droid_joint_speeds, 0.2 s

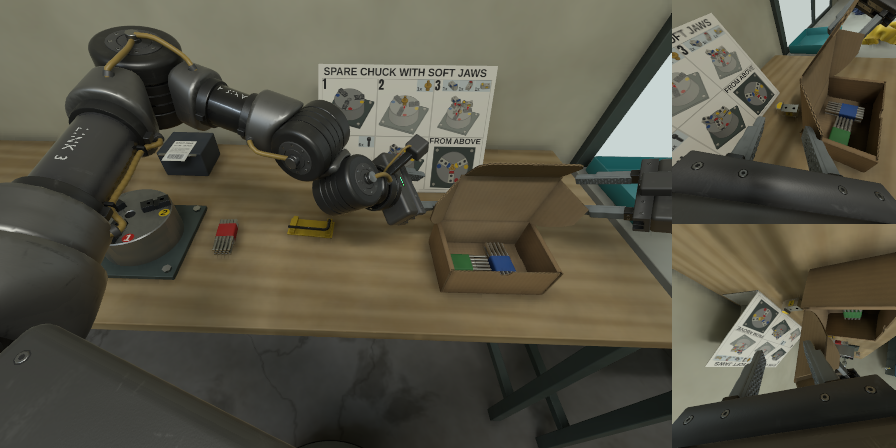R joints 92 48 -98 77 -29 38 41, 678 -233 161, 27 84 -47, -91 6 -42, 53. L joints 100 28 -104 123 -38 -49 105, 583 36 160, 74 -48 -48, -67 -62 -42, 52. Torso joints 672. Base. Head 22 47. Camera 125 29 528, 63 25 -73, 37 -93 0

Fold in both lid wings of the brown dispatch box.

[0.19, -0.41, -0.36, -0.62, -0.22, 0.87, -0.48, 0.52, -0.19, 0.24, 0.12, -0.31, 0.65, 0.92, -1.14, 0.52, 0.001, 0.000, 0.000, 0.00, 0.00, 0.00]
